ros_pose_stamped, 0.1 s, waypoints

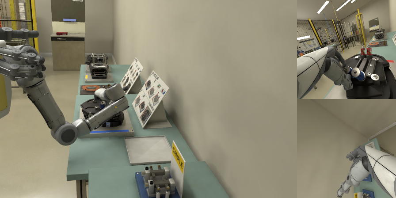R 529 -142 673, 67 74 -5, 66 -63 -40, 104, tips 9 -10 133, 25 112 135, 7 113 135, -11 113 131. L 146 738 173, -28 41 -87, 92 -16 -37, 19, tips 16 -27 122, 17 -75 124, 6 -47 80, -11 -43 71. Base. Camera 989 -608 790, -36 87 -35, 92 40 5
right_pose: {position: {x: 0.5286, y: -0.1415, z: 0.6729}, orientation: {x: -0.708, y: -0.150, z: -0.561, w: 0.402}}
right_gripper: {position: 0.1037}
right_thumb: {thumb_x: 0.0088, thumb_y: -0.0100, thumb_z: 0.1331}
right_index: {index_x: 0.0249, index_y: 0.1122, index_z: 0.1349}
right_middle: {middle_x: 0.0065, middle_y: 0.1127, middle_z: 0.1353}
right_ring: {ring_x: -0.0114, ring_y: 0.1131, ring_z: 0.1313}
left_pose: {position: {x: 0.1456, y: 0.7377, z: 0.1729}, orientation: {x: -0.760, y: -0.597, z: -0.018, w: 0.257}}
left_gripper: {position: 0.0185}
left_thumb: {thumb_x: 0.0158, thumb_y: -0.0266, thumb_z: 0.1220}
left_index: {index_x: 0.0172, index_y: -0.0754, index_z: 0.1238}
left_middle: {middle_x: 0.0065, middle_y: -0.0473, middle_z: 0.0797}
left_ring: {ring_x: -0.0107, ring_y: -0.0433, ring_z: 0.0710}
base: {forward: 0.0000, left: 0.0000, turn_left: 0.000}

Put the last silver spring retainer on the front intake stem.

right_pose: {position: {x: 0.5285, y: -0.1417, z: 0.6729}, orientation: {x: -0.707, y: -0.150, z: -0.561, w: 0.402}}
left_pose: {position: {x: 0.1479, y: 0.7349, z: 0.1791}, orientation: {x: -0.759, y: -0.596, z: -0.018, w: 0.261}}
left_gripper: {position: 0.0221}
left_thumb: {thumb_x: 0.0148, thumb_y: -0.0226, thumb_z: 0.1220}
left_index: {index_x: 0.0162, index_y: -0.0784, index_z: 0.1238}
left_middle: {middle_x: 0.0065, middle_y: -0.0474, middle_z: 0.0800}
left_ring: {ring_x: -0.0107, ring_y: -0.0434, ring_z: 0.0712}
